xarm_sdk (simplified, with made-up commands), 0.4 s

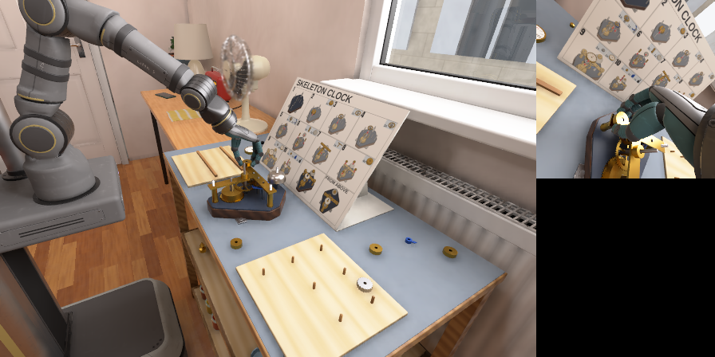R 495 -176 92, -1 1 -100, 96 -26 -1, 18, tips 13 25 104, 21 54 106, 6 56 106. Base. Camera 222 -797 428, 42 76 -50, 88 -48 1
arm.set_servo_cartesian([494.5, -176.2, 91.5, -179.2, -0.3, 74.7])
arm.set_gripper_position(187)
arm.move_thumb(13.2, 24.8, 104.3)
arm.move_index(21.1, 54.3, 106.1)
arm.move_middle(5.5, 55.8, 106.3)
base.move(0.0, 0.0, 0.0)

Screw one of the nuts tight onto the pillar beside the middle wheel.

arm.set_servo_cartesian([494.7, -177.2, 91.2, -179.6, 0.1, 27.7])
arm.set_gripper_position(28)
arm.move_thumb(13.1, 33.9, 101.8)
arm.move_index(19.4, 47.5, 103.7)
arm.move_middle(4.8, 47.1, 103.4)
base.move(-0.1, 0.1, 0.0)
